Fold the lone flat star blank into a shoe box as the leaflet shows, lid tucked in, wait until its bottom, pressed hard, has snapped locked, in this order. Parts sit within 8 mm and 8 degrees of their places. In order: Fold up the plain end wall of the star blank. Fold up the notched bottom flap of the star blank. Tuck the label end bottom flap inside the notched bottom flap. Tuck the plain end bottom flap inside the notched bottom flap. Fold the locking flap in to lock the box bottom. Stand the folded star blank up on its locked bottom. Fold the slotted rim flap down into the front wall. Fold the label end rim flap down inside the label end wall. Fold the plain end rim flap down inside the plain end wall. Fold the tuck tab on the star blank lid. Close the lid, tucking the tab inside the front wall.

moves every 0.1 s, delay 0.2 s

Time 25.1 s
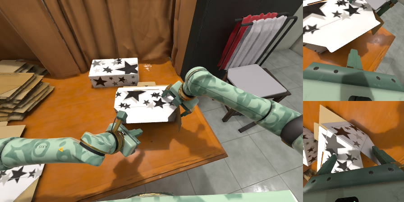C553 R520626336472593523564536433110e596581282 L487623302550571549570501428000e387578268 E497553

R496507498499504512500 L501480500498507501500
R496508498502503513500 L501474502
R496508499503503513500 L502476509499501501500
R496508499504502513500 L505483517499501502500
R496509500505502512500 L510492524
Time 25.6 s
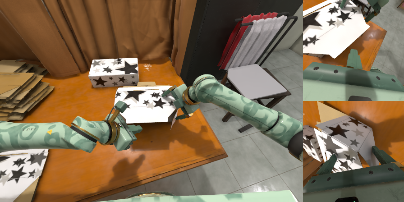C553 R518627336453583529548552429110e601586273 L487613303554574540560500420000e386568274 E497553

R496509501507502510500 L513499526
R497509502509502508500 L512501523500500501500
R497509503510502507500 L509501518e512494513
R497509503511502505500 L505501510500500500500e506495507
R497508504512502504500 Le502499502
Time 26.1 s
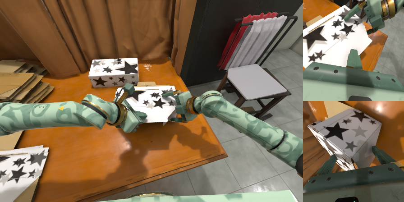C553 R515630337438565544531572438110e602592262 L492611315553575539559500419000e393565282 E497553

R498507504510501502500
R499506503507501501500
R500505501504501500500
hold
hold
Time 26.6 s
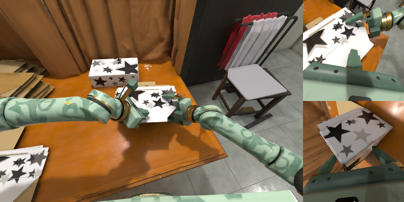C553 R514632339435549558523585453110e600597255 L493611316553575539559500419000e393565283 E497553

R500504500499499498500 L501508498
L502517496
L505523495501497499500
L509526496502494497500
L511527499504490494500
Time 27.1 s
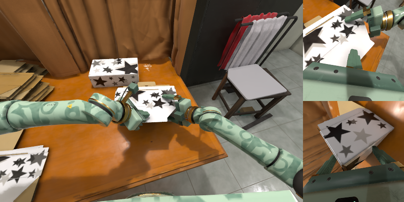C553 R514632339435549558523586454110e600597255 L494616315553575539560500420000e394570281 E497553

L510526504507486493500
L510525508508484492500
R501505500 L509524513508484493500
L509523517509484493500
R501506500 L509519520509484494500
